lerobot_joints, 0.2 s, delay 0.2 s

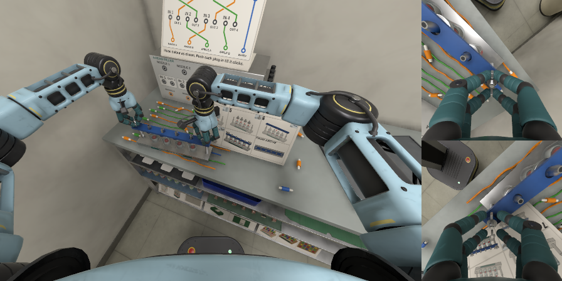R joints 88 11 -88 82 -93 92 -140, 473 19 128, 1 -2 -100, 85 53 0, 16, tips 19 -16 131, 19 16 131, -19 16 131, -19 -15 131. L joints 88 48 -87 74 -92 91 143, 563 316 128, 0 0 -100, -45 89 0, 0, tips 19 7 130, 19 -6 131, -19 -7 131, -19 7 131. Torso joints 710. Base. Head 0 52. Camera 129 2 553, 61 0 -79, 0 -100 0
{"right_j1.pos": 88.5, "right_j2.pos": 10.5, "right_j3.pos": -87.9, "right_j4.pos": 82.0, "right_j5.pos": -92.7, "right_j6.pos": 92.2, "right_j7.pos": -140.4, "right_grip.pos": 14, "right_thumb_x.pos": 18.7, "right_thumb_y.pos": -15.7, "right_thumb_z.pos": 131.1, "right_index_x.pos": 18.6, "right_index_y.pos": 16.3, "right_index_z.pos": 131.0, "right_middle_x.pos": -18.6, "right_middle_y.pos": 16.0, "right_middle_z.pos": 131.0, "right_ring_x.pos": -18.6, "right_ring_y.pos": -15.4, "right_ring_z.pos": 130.6, "left_j1.pos": 88.1, "left_j2.pos": 48.4, "left_j3.pos": -86.7, "left_j4.pos": 74.3, "left_j5.pos": -91.9, "left_j6.pos": 91.0, "left_j7.pos": 142.7, "left_grip.pos": 0, "left_thumb_x.pos": 18.6, "left_thumb_y.pos": 7.4, "left_thumb_z.pos": 130.5, "left_index_x.pos": 18.6, "left_index_y.pos": -6.3, "left_index_z.pos": 130.6, "left_middle_x.pos": -18.6, "left_middle_y.pos": -6.8, "left_middle_z.pos": 130.6, "left_ring_x.pos": -18.6, "left_ring_y.pos": 6.8, "left_ring_z.pos": 130.6, "t1.pos": 710.4, "forward.pos": 0.0, "left.pos": 0.0, "turn_left.pos": 0.0, "pan.pos": 0.0, "tilt.pos": 52.0}

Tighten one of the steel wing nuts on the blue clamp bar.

{"right_j1.pos": 88.2, "right_j2.pos": 11.0, "right_j3.pos": -87.7, "right_j4.pos": 82.2, "right_j5.pos": -92.6, "right_j6.pos": 91.8, "right_j7.pos": -140.6, "right_grip.pos": 6, "right_thumb_x.pos": 18.7, "right_thumb_y.pos": -10.7, "right_thumb_z.pos": 131.1, "right_index_x.pos": 18.6, "right_index_y.pos": 11.3, "right_index_z.pos": 131.0, "right_middle_x.pos": -18.6, "right_middle_y.pos": 11.0, "right_middle_z.pos": 131.0, "right_ring_x.pos": -18.6, "right_ring_y.pos": -11.4, "right_ring_z.pos": 130.6, "left_j1.pos": 88.0, "left_j2.pos": 48.4, "left_j3.pos": -86.8, "left_j4.pos": 74.3, "left_j5.pos": -92.0, "left_j6.pos": 90.9, "left_j7.pos": 142.7, "left_grip.pos": 0, "left_thumb_x.pos": 18.6, "left_thumb_y.pos": -9.8, "left_thumb_z.pos": 122.0, "left_index_x.pos": 18.6, "left_index_y.pos": 22.7, "left_index_z.pos": 111.3, "left_middle_x.pos": -18.6, "left_middle_y.pos": 21.3, "left_middle_z.pos": 111.3, "left_ring_x.pos": -18.6, "left_ring_y.pos": -21.4, "left_ring_z.pos": 111.2, "t1.pos": 710.3, "forward.pos": 0.0, "left.pos": 0.2, "turn_left.pos": 0.0, "pan.pos": 0.0, "tilt.pos": 52.0}
